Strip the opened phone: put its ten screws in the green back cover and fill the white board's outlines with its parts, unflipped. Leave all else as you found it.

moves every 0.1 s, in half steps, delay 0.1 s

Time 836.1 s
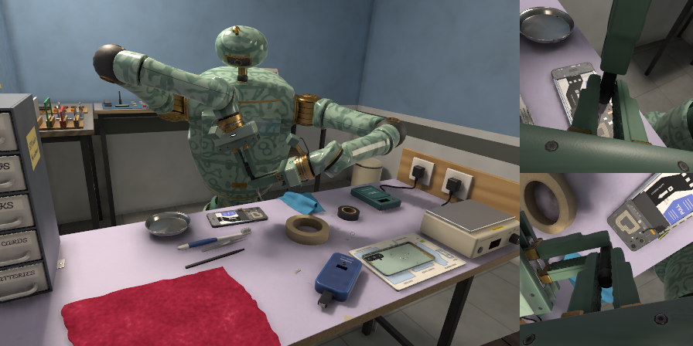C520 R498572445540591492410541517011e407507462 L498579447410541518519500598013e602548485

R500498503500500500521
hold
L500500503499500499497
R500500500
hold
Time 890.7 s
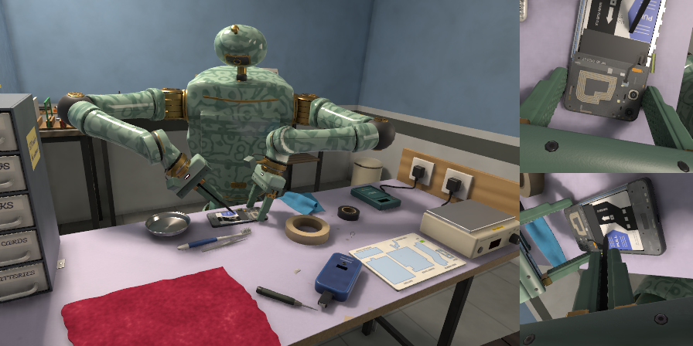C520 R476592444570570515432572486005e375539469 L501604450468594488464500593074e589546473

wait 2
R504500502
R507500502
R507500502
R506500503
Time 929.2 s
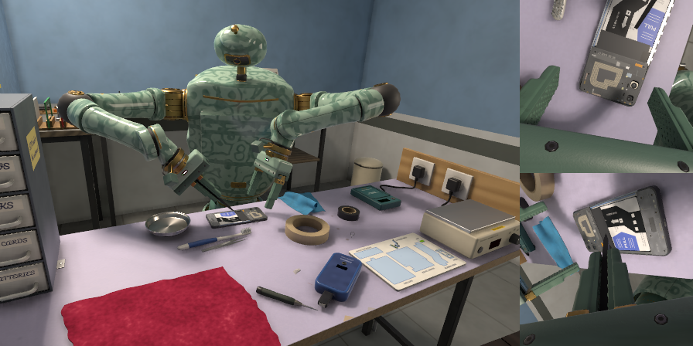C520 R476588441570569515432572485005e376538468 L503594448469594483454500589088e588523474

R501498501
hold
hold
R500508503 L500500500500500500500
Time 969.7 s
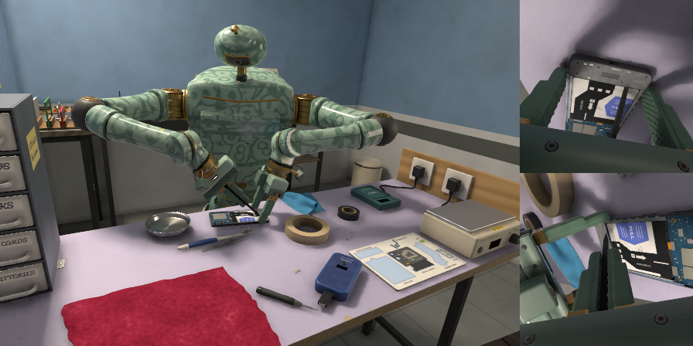C520 R495591441571570511431572489005e389540459 L503604448466594492525500403074e590543474

R493500498
R494502500
hold
R499502501
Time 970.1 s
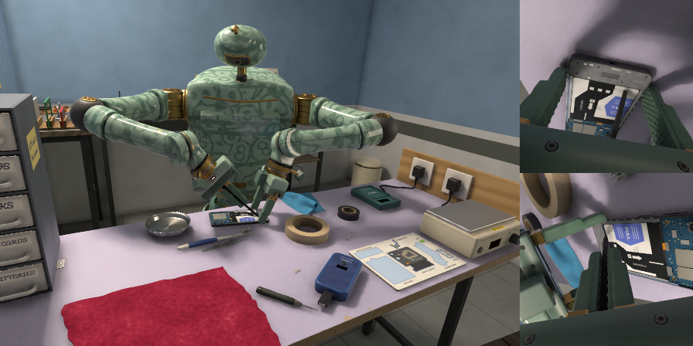C520 R493592440571570510431572489005e388540460 L503604448466594492525500403074e590543474

hold
R501502501
hold
R501500501
R503502503
R504502502
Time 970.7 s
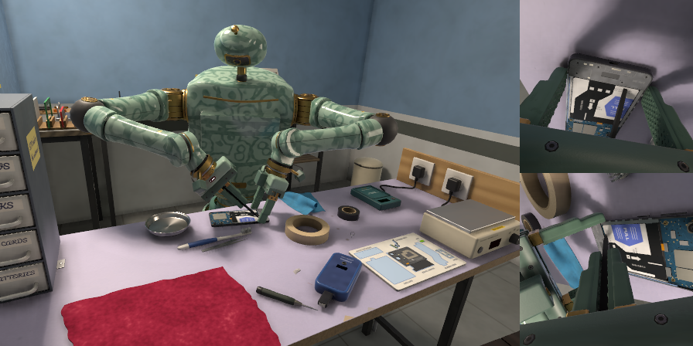C520 R493592440571570510431572489005e388541460 L503604448466594492525500403074e590543474

hold
R504500502
R506500503
hold
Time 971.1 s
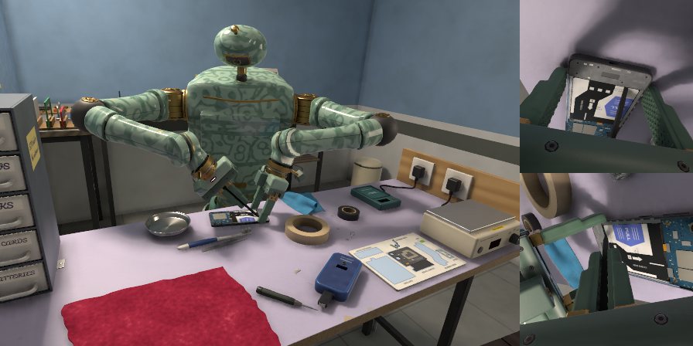C520 R494592440571570511431572489005e389541460 L503604448466594492525500403074e590543474

R504500502
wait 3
R504498502
hold
R506498503
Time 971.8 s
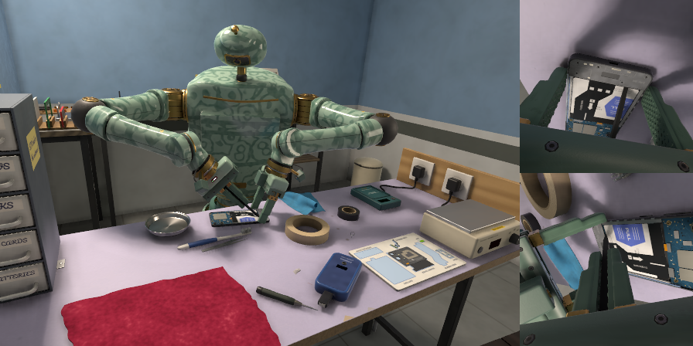C520 R494592440570570510431571489005e389540459 L503604448467594492525500403074e590543474

R506498503
R506496503
hold
hold
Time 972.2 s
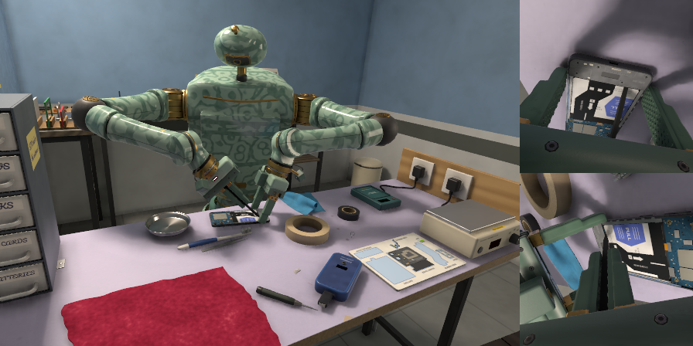C520 R495592440570571510430571489005e390540459 L503604448467594492525500403074e591543474

R506496503
hold
R508496503
hold
hold
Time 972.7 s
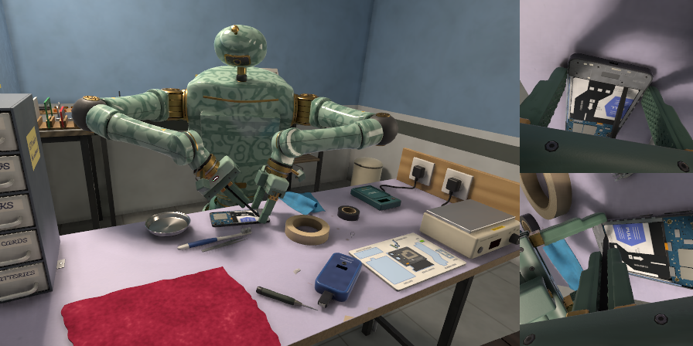C520 R495592440570571510430570489005e390539459 L503604448467594492525500403074e591543474

hold
R507494505
hold
R508494503
hold
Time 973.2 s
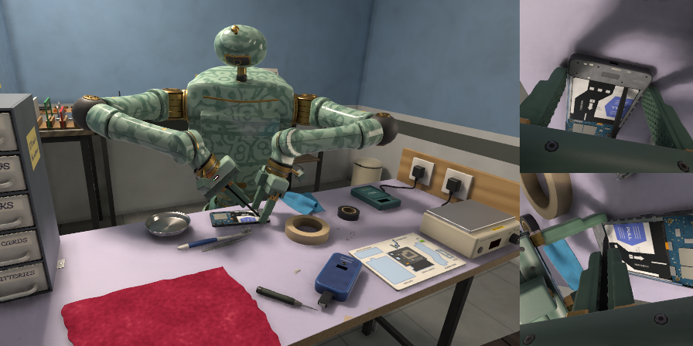C520 R495592440569571510429570489005e390539459 L503604448467594492525500403074e591543474

hold
hold
R510494505
hold
hold
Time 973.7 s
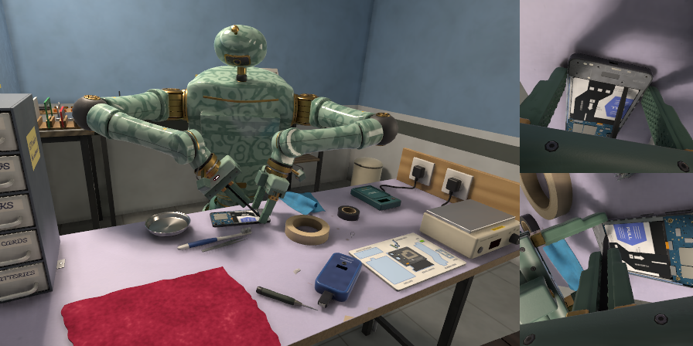C520 R495592440569572510429570489005e391539459 L503604448467594492525500403074e591543474

hold
hold
R508494503
hold
hold
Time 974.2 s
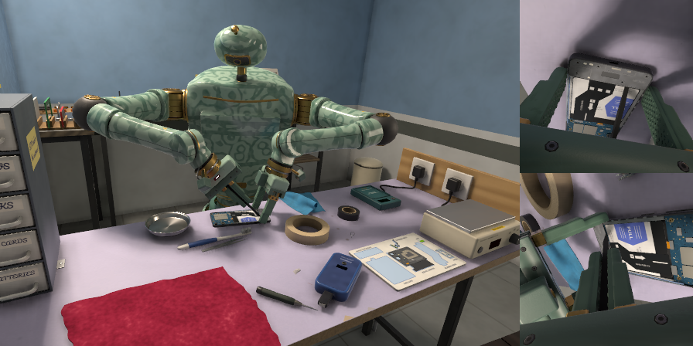C520 R496592440569572510429570489005e391539458 L503604448467594492525500403074e591543474

hold
hold
R507498505
R504500504
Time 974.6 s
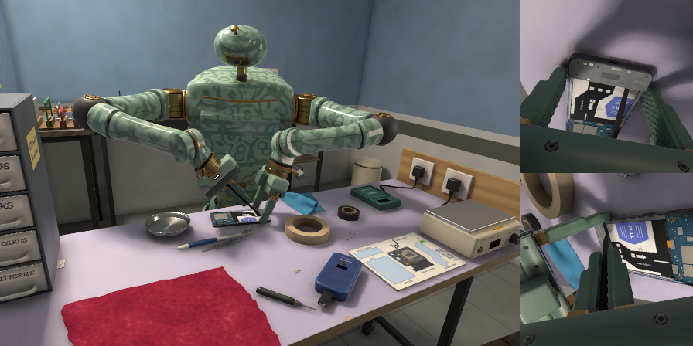C520 R496591440569571510430570489005e391539459 L504604448467594492525501403074e591543474

R503500503
R500500503 L494498500
R499500501
R499500501
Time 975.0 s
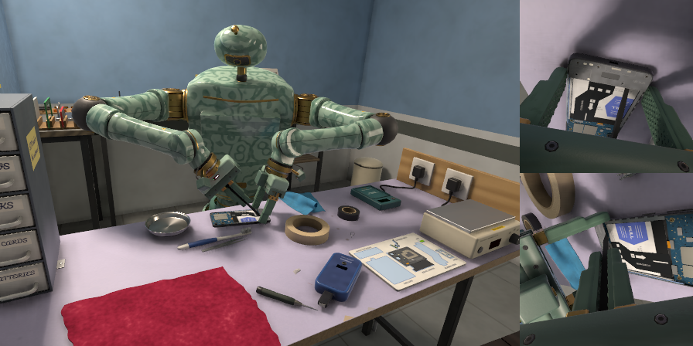C520 R495591440570571510430571489005e390539459 L503604448467594492525501403074e590543474

R499498501
R496498501
R496500501
R494500500
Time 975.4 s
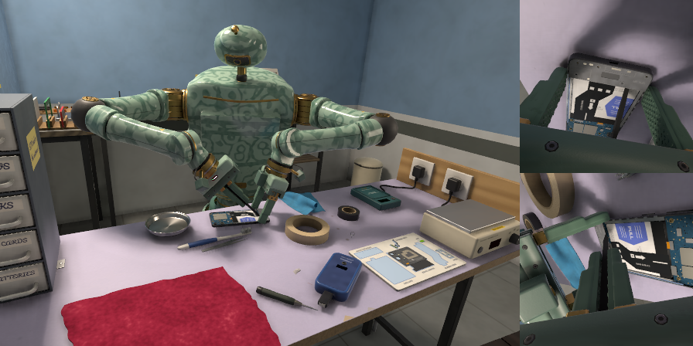C520 R495591440571570510431572489005e389540459 L503604448467594492525500403074e590543474

R494498500
R494498500
R497498500
hold
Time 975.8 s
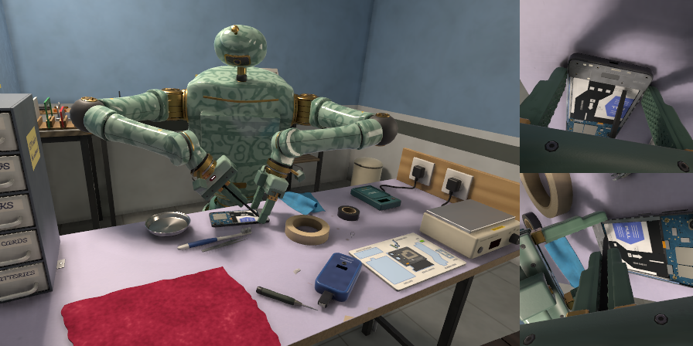C520 R493591440571570510431572489005e388540460 L503604448466594492525500403074e590543474

hold
R497498508
R494498517
R495500521
R496502520
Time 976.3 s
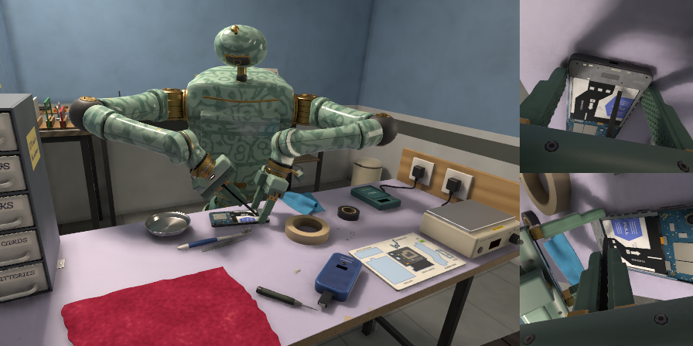C520 R493591442571570510431572489005e387540460 L503604448466594492525500403074e590543474

R498500513
hold
hold
hold
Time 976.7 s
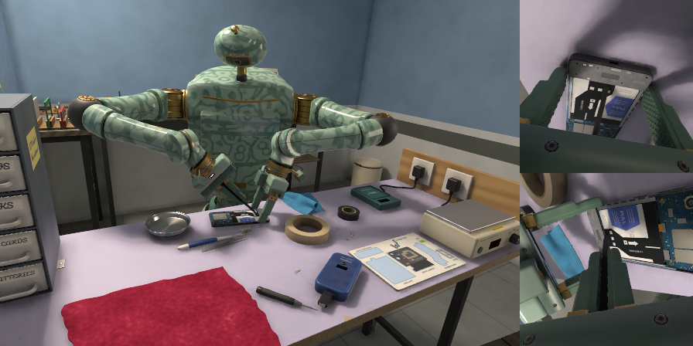C520 R492592444571570510431572489005e386540461 L503604448466594492525500403074e590543474

R500500500500498500500
hold
R500500500500498500500
hold
R501500501
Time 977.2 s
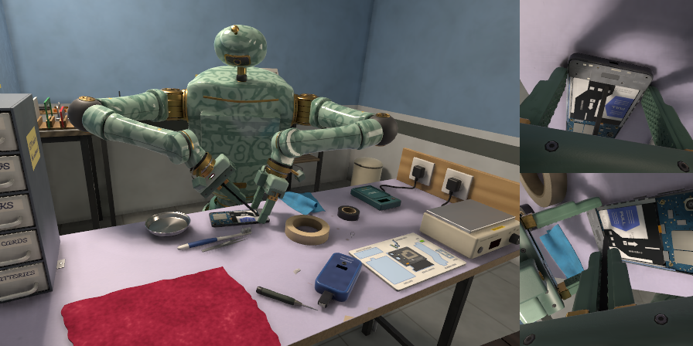C520 R492592444571570511431572489005e386540461 L503604448466594492525500403074e590543474

hold
hold
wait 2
R504498502
R506498503
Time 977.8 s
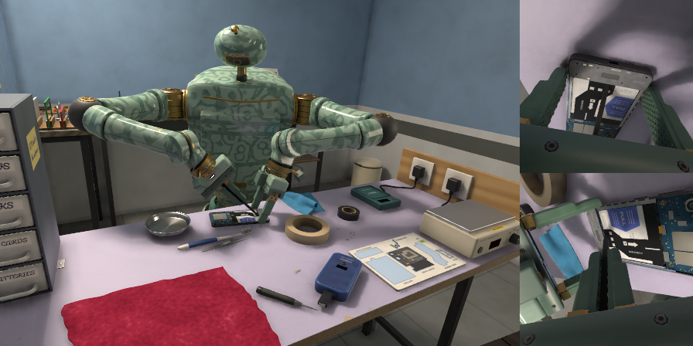C520 R492592444571570512431572488005e387540461 L503604448466594492525500403074e590543474

R506498503
R506500503
R507500502
R506500503
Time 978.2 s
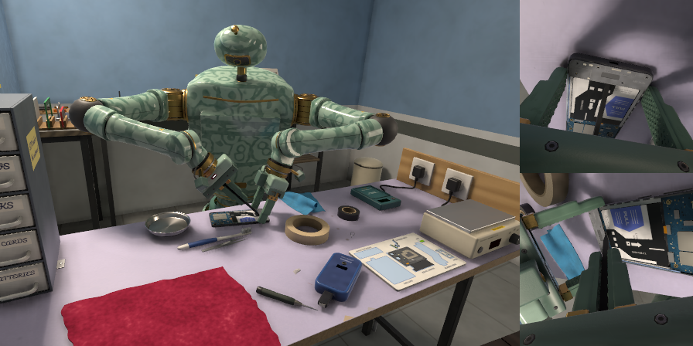C520 R494592444571570512431572488005e388540460 L503604448466594492525500403074e590543474

R506498503
R506498503
R506498503
hold
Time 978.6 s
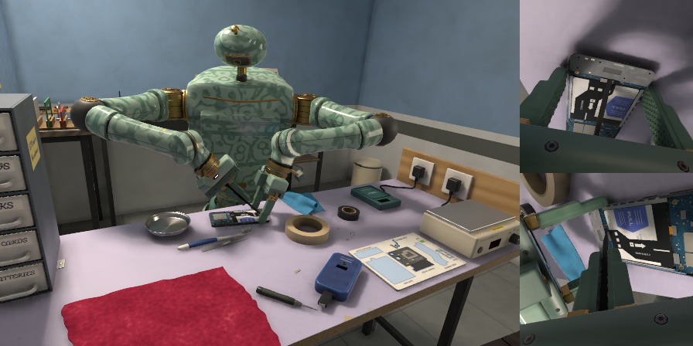C520 R495592445571570512431572488005e389540460 L503604448466594492525500403074e590543474

R501498501
hold
hold
L500498503500500500514
hold
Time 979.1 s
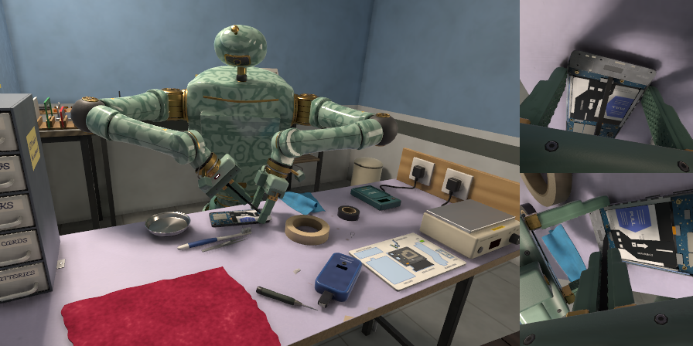C520 R496592445571570512431572488005e389540459 L503604448466594492525500403074e590543474

hold
L500500500
L500498500500500497500
L504486502502500490500
L508472503504500483500
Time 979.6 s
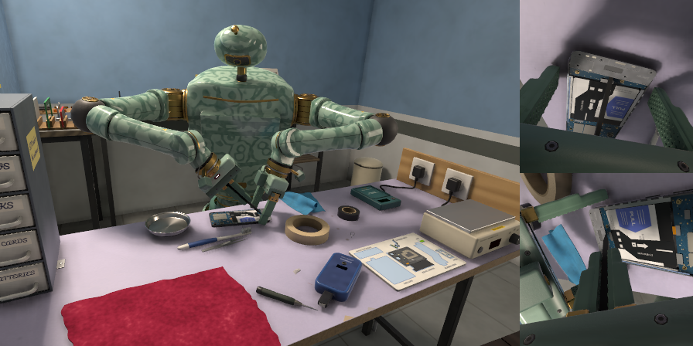C520 R496592445571570512431572488005e389540459 L503604448467594492525500403088e590543473

L510472505505500482500
L508480503505502482500
R501500501 L504490502
hold
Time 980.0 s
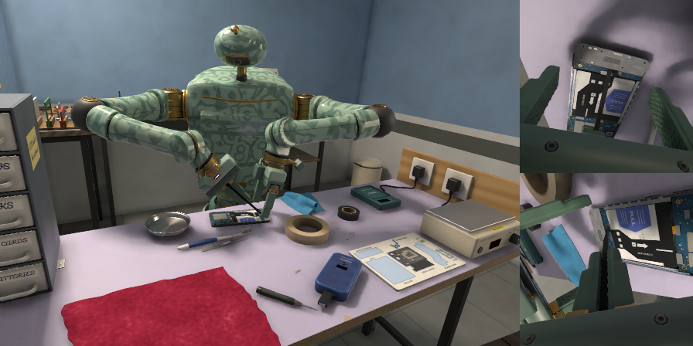C520 R496592445571570512431572488005e389540459 L505599448479598495524500403088e586536471

L501498501
hold
R496498501 L500498500500500500497
R476492495 L500498500500500500497
